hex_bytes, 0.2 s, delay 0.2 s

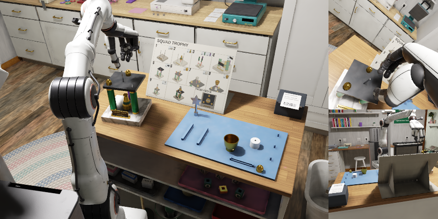R -210 576 1141, 0 100 1, 41 -1 91, 40, tips 21 36 176, 34 97 178, 9 98 178, -14 57 94, -30 56 85. Base. Camera 1650, -3 59 80, 100 5 0

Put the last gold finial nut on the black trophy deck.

5D78CC8AD7FD7FB873B45800800800800800800800800800800800800800800800800800800
